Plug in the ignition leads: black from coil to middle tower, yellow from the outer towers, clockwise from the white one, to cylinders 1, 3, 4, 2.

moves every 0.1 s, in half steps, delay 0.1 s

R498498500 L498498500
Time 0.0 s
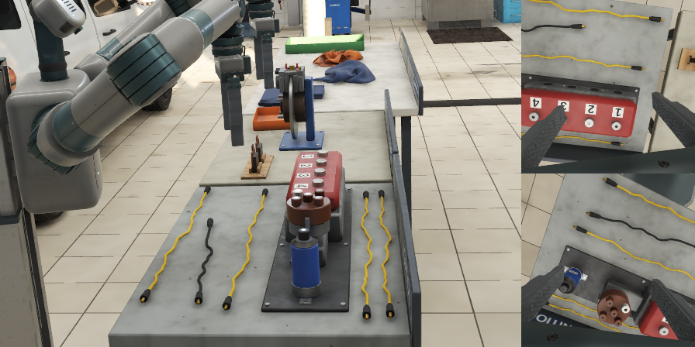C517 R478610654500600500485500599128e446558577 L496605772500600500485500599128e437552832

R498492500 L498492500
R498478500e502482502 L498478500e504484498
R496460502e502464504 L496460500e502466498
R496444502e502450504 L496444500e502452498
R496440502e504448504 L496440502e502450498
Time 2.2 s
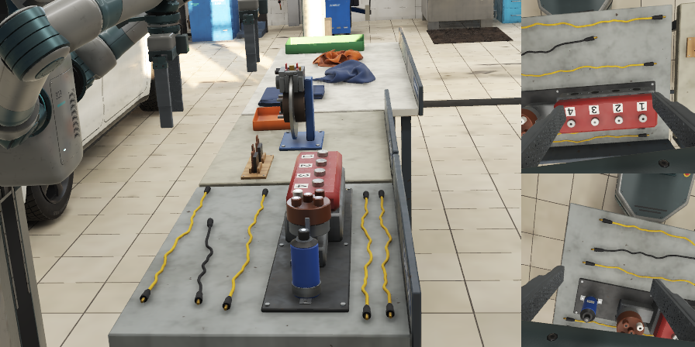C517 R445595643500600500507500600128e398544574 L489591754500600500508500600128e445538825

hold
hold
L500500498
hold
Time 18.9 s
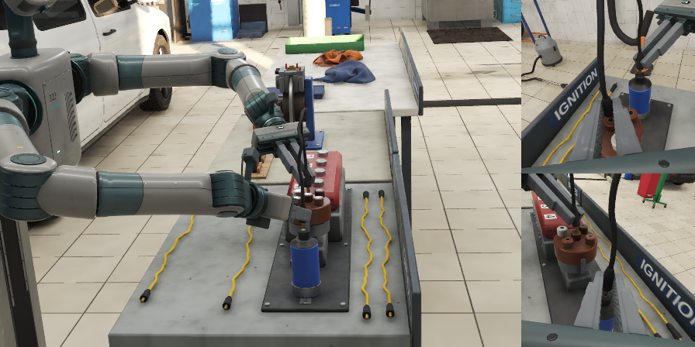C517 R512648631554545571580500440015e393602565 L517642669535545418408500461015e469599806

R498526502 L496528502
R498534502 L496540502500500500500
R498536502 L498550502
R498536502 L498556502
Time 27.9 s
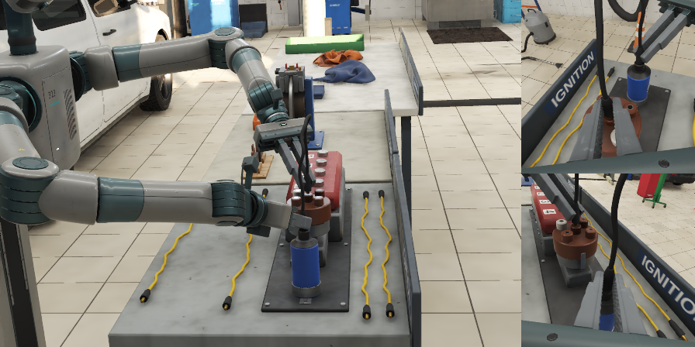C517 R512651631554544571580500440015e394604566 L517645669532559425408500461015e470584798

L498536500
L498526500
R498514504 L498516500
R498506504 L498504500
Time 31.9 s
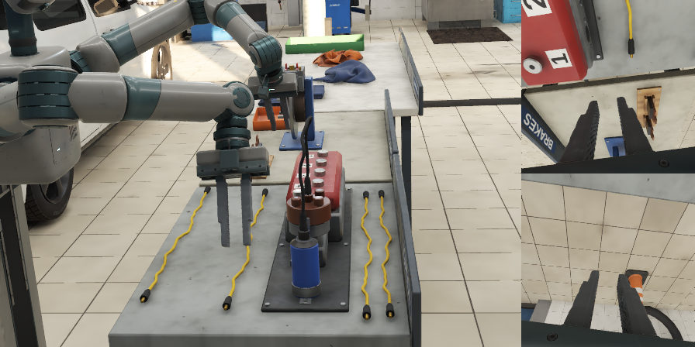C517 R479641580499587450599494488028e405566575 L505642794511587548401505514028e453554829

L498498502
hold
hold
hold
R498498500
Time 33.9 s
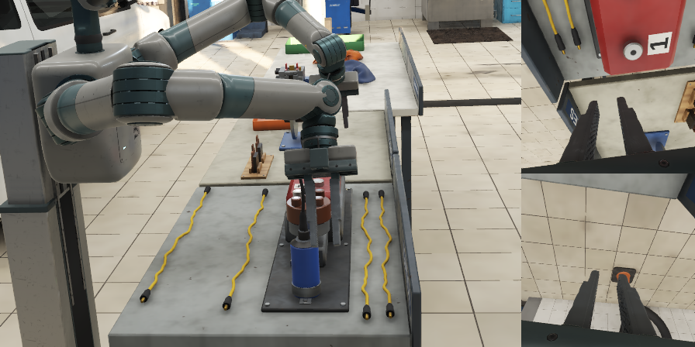C517 R522641574498586450599495487028e448566570 L549642789511587549401505514028e496555824

B533500500
B525500500
B515500500
hold
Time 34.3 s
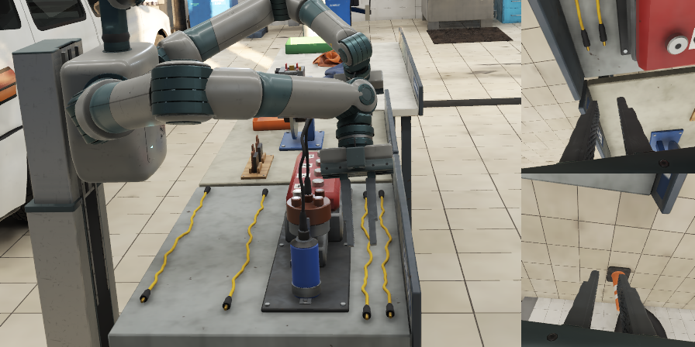C517 R537641572498586450599495487028e463566568 L564642787511587549401505514028e512554822

hold
hold
hold
hold
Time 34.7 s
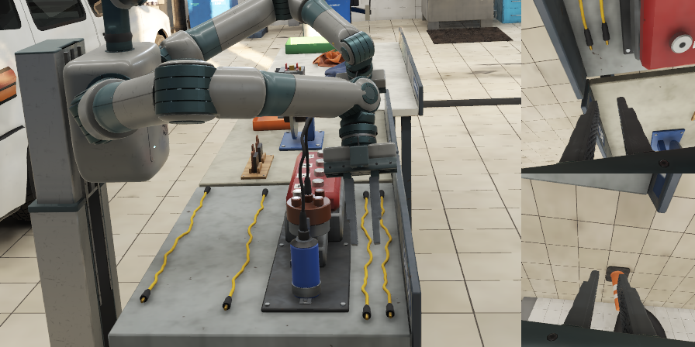C517 R537641572499586450599494487028e463566568 L563641787511587548401505514028e512554822

hold
hold
hold
hold
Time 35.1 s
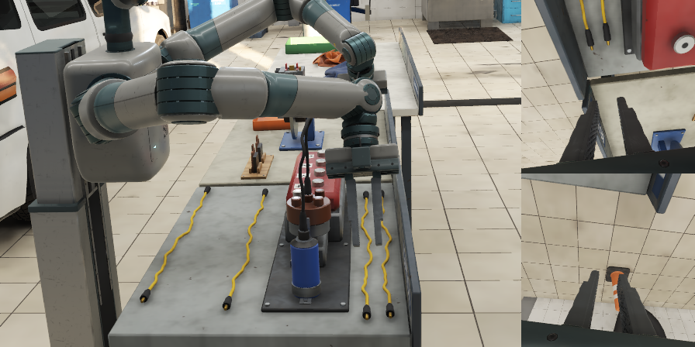C517 R538641572498586450599495487028e464566568 L564642787511587549401505514028e512555822

hold
hold
R502500518500500500497 L503506506500500500497
R506502538 L507516509
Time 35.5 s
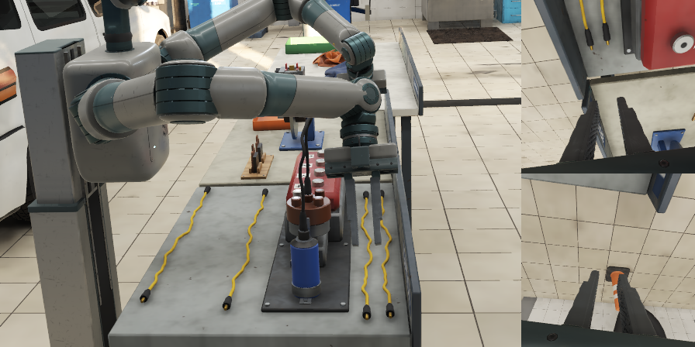C517 R537641572498586450599494487028e464566568 L564642787511587548401505514028e512555822

R513510563 L511534507
R519522580 L512550501
R524540594 L511562493
R529556599 L511570487
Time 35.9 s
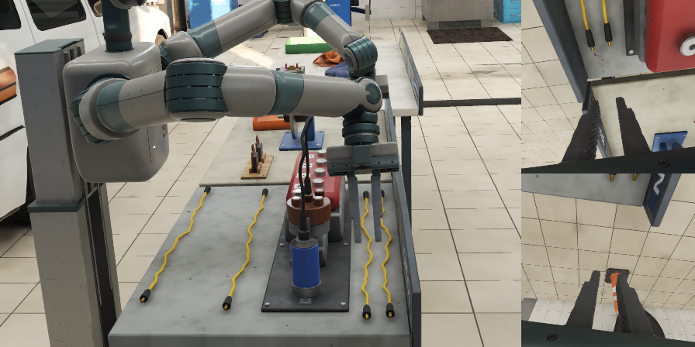C517 R539643581498586450599494487025e469566571 L566647788511587549401505514025e513558821

R528572596e577524558 L508572481
R528584588 L508574479e529556473
R524594578 L507572475e529568475
R524600572 L505574475500500498500e527568475
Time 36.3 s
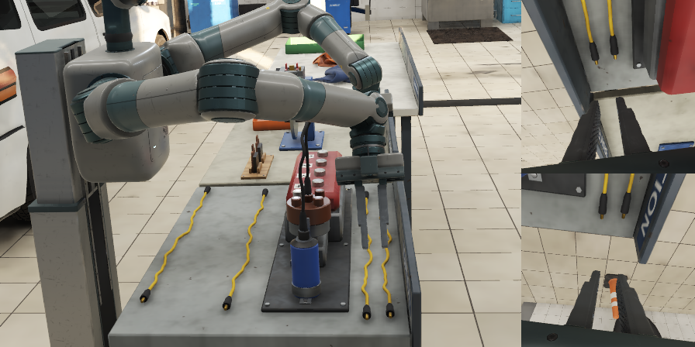C517 R544654597498586449599495487025e481570581 L568659785511587549401505514025e518565817

R523598560502498500500 L505574473
R519592550 L505576473
R516580538 L503570474
R511566531 L503562475
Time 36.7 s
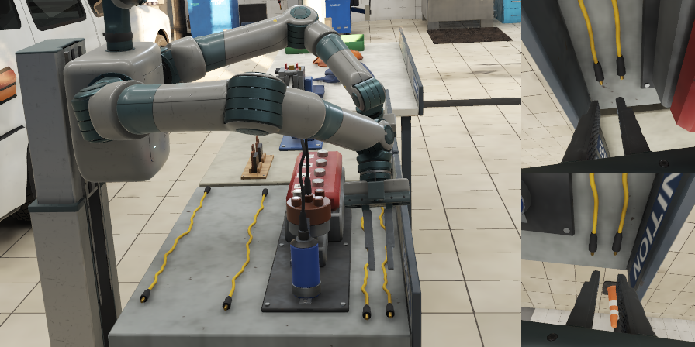C517 R549671607498586450599495488025e491579589 L569672781511587549401505513025e522575813

R508548521 L502548482
R503532514 L501534488
R501516508 L499518492
hold
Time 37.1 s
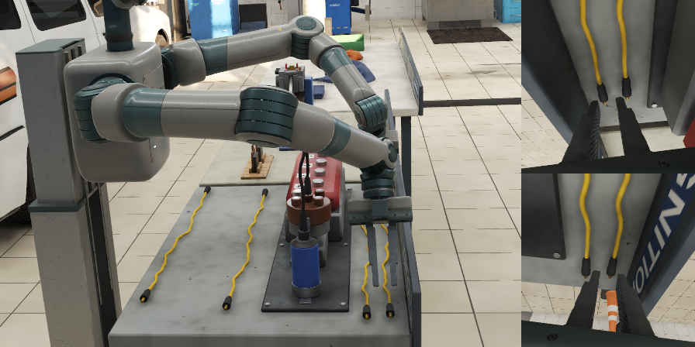C517 R551681612498587450599495488025e495585593 L570681777511586549401505514025e524581809

hold
R498498500
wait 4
R498498500 L498496500
R498498498
hold
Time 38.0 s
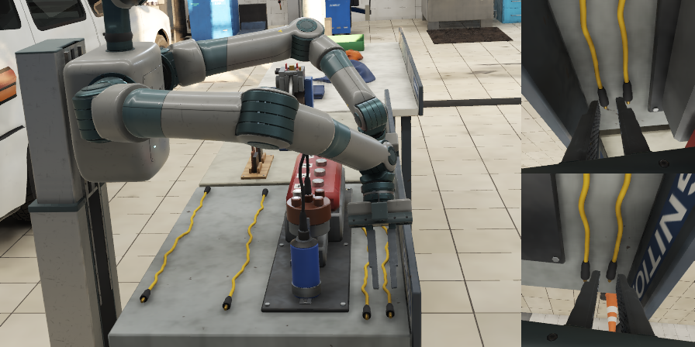C517 R551682612498587450599495488025e496586594 L570683776511587549401505514025e525582808

hold
hold
R502506496 L504506504
R505516491 L511516509
R506528483 L514528515502498500500
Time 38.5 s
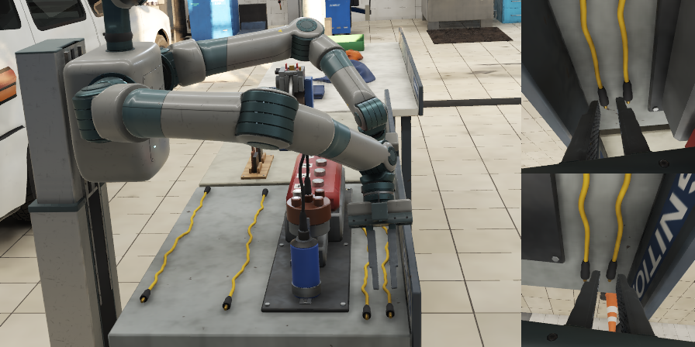C517 R551683612498587450599495488025e495586593 L570682776511587549401505514025e525582808

R506536479498500498500 L514534519
R502534480 L510534519
R498528482 L506528517
R499518488500500500500 L503520514
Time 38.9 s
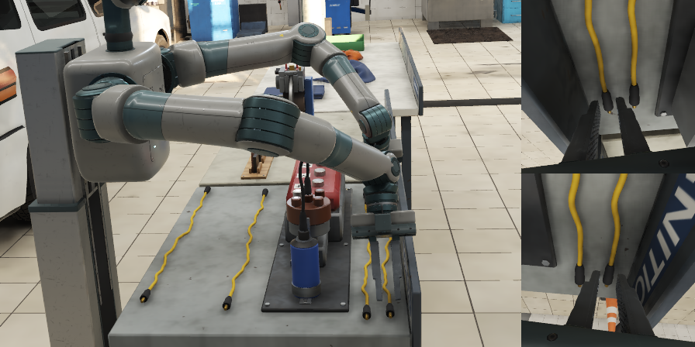C517 R552688609499586450599495488025e496589594 L573688779511586550401505513025e525586807

R499514490 L499514510
R499510494 L499510508
R497508494 L499508506
hold
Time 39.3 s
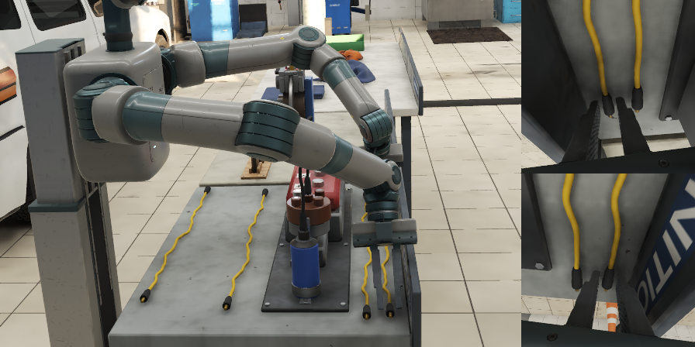C517 R552692607498586450599495488025e495591593 L573691781511586550401505513025e525588808

hold
R498498500
hold
hold
R498498500500500500475 L498498500500500500475
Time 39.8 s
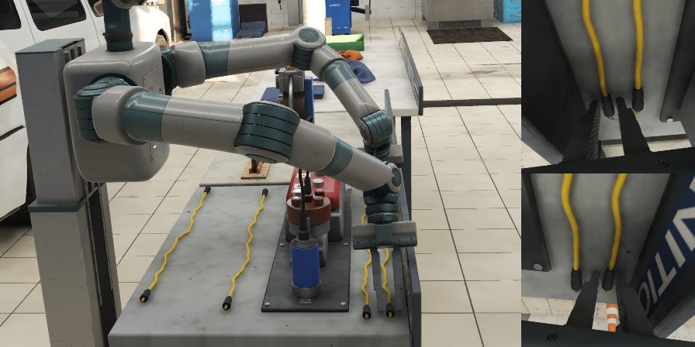C517 R552692606498586450599495488025e495592593 L573692782511586550401505513025e525589808

hold
hold
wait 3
R496484500 L498484500
R496470502 L496470500
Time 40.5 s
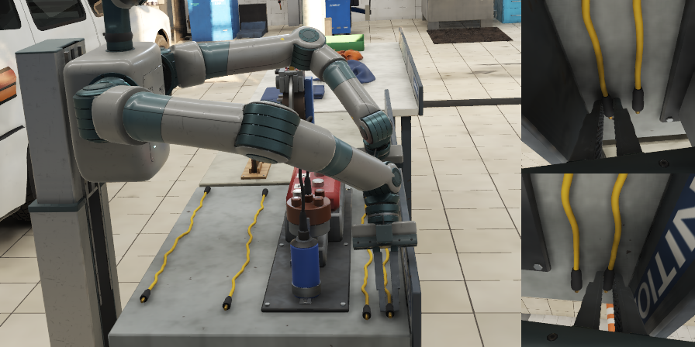C517 R552692606498586450599495488014e495592593 L573692781511586550401505513014e525589808

R494448503 L492448501
R490430503 L488430501
R490404505 L488406501
R489384507 L488386501e486432516
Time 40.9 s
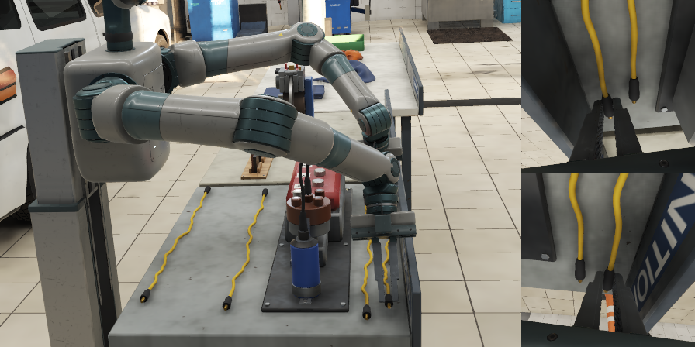C517 R552685606499586450599494488014e494588591 L573685781511586549401505513014e524584810

R489372511504504498500e481428488 L490376501496498498500e480426520
R489370513509506493500e472430481 L490380499490496497500
R492370519520514484500e454434465 L492396499475490495500
R494372523534520476500e436446447 L494412499459484492500
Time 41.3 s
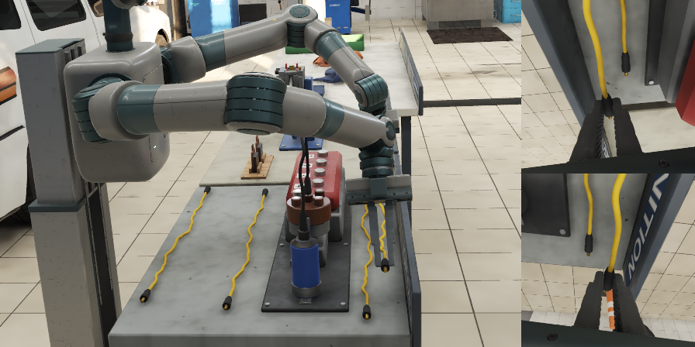C517 R550663608500588453599492486014e488573586 L571664781512588546401507512014e519569818

R495372529545526469500e425456438 L496424498449480489500
R496372535549528467500e421464438 L500428498442480486500
R499372542550528464500e424470444 L500428496440478484500
R503372550550528464500 L502428496440478484500
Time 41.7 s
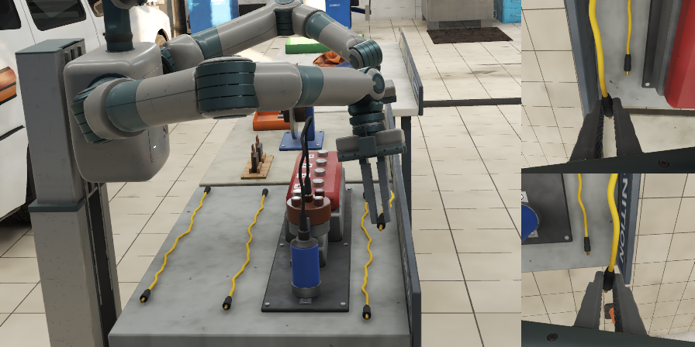C517 R549644613510595472594482471014e477567578 L571652781514596524401514500014e511567831

R506374558552530462500 L504426496438478485500
R509376565552530462500 L505424493438478485500
R510382577554530462500 L505424493436478485500
R513386587554530462500e459492478 L507424489436478485500
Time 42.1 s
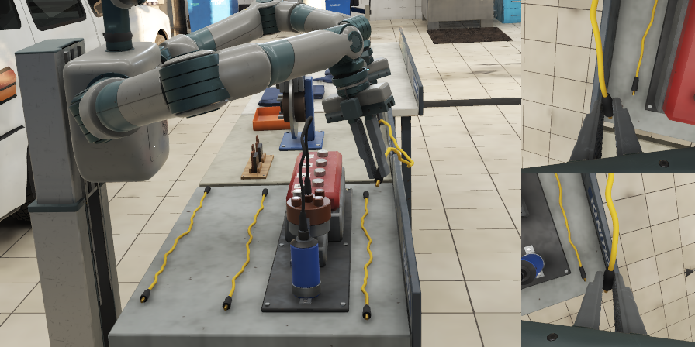C517 R551623622528596497582475449014e465564570 L572640780521597492404520480014e498569848

R519396599554530460500 L511424489436478485500
R522404608554530460500 L515424486436478483500
R525418618554530460500 L521426486436478483500
R527430622554530460500 L524430483436478483500
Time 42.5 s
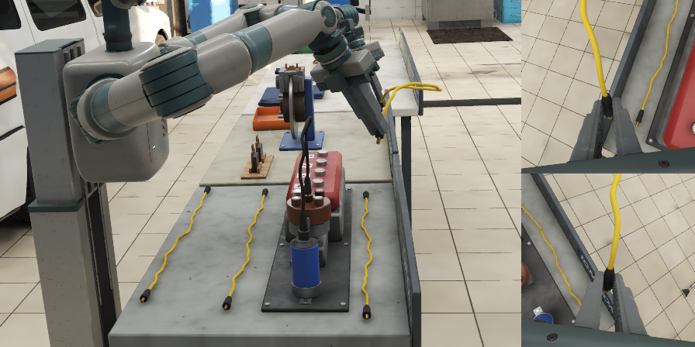C517 R554604638551584518565477427014e460562567 L573627778533586461410517461014e486575860

R530444626554530460500e528512513 L530434479438478485500e459534533
R530456626552528462500e543516522 L536440476440478484500e471530525
R524470614547524467500e553520526 L536452476446480486500e481526514
R518478595539518472500e556526530 L534466478457484489500
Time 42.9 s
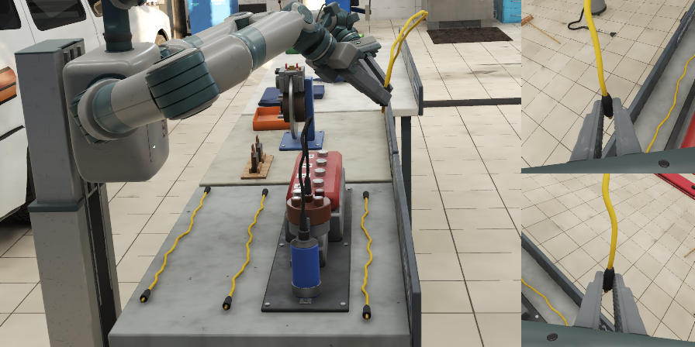C517 R560594661574560530544491411014e466564570 L579615774548561437418506443014e478582867

R511486561526510481500 L521480486473490493500
L509490491487496495500
hold
hold
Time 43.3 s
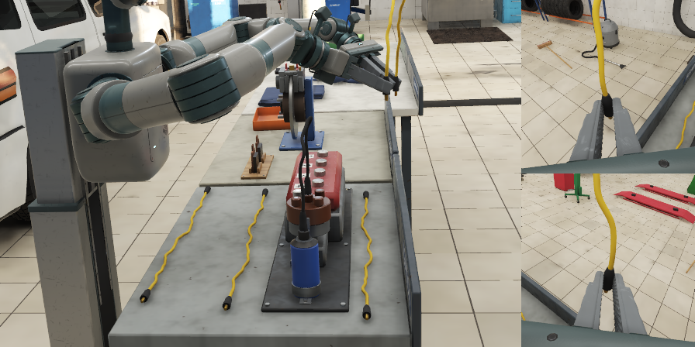C517 R562592671581548533538500407014e470567572 L583612772554549431421500438014e477584868

hold
hold
hold
hold
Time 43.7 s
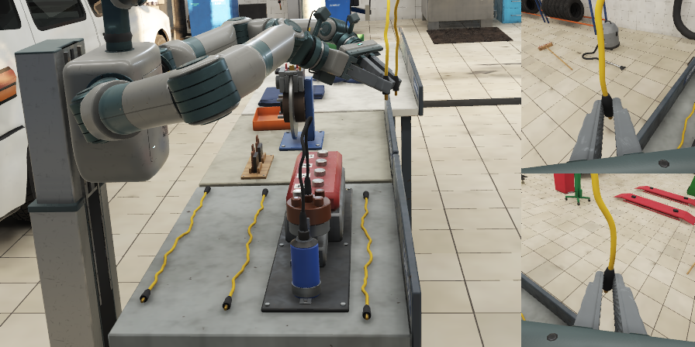C517 R562592671581547534538500408014e470567572 L583612772554548431421500438014e477584868

R498500496 L497498494
hold
hold
hold
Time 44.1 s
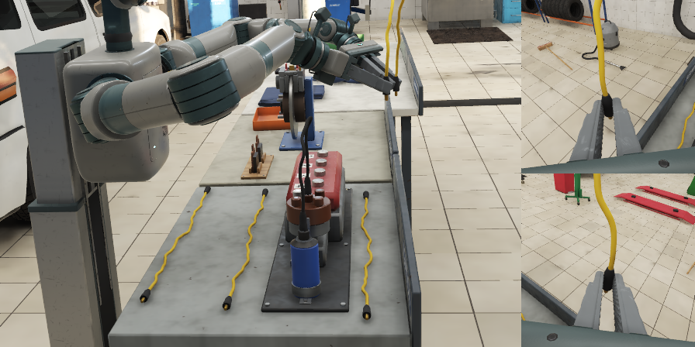C517 R562592671581547533538500407014e470567572 L583612772554548431421500438014e477584868

hold
hold
B495500500
B485500500
B472500500
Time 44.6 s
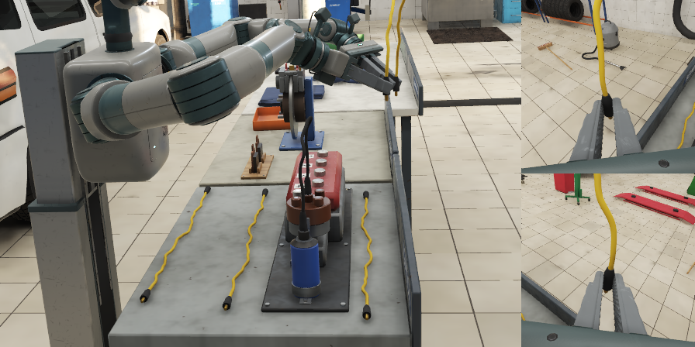C517 R561593671581548533538500407014e468567572 L583613772554548431421500438014e474584868

B459500500
B449500500
B442500500
R500498498500502500500 B437500500
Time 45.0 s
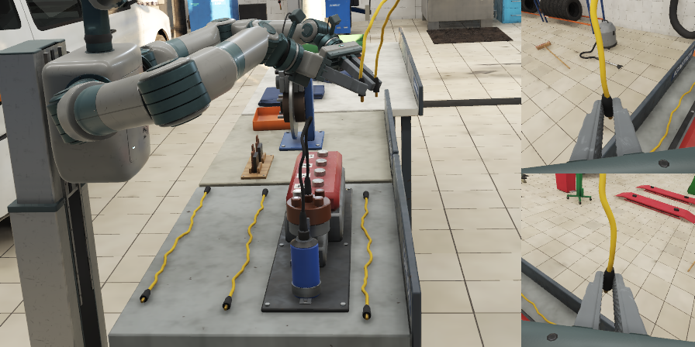C517 R545592673581547533538500408014e454567574 L567612774554548431421500438014e460584870

B435500500
B437500500
B441500500
B447500500
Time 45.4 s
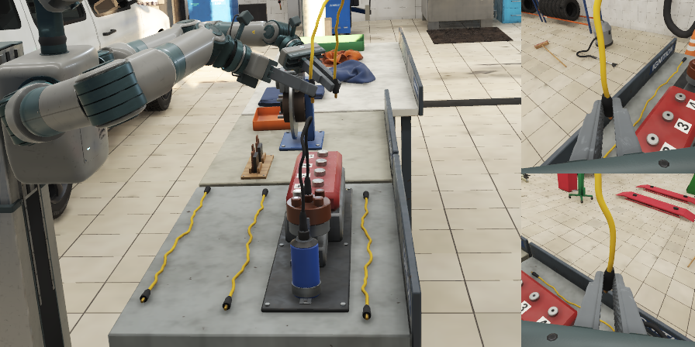C517 R519592676582548533537500407014e427567577 L540612777554548431421500438014e434584873

B455500500
B466500500
B479500500
hold
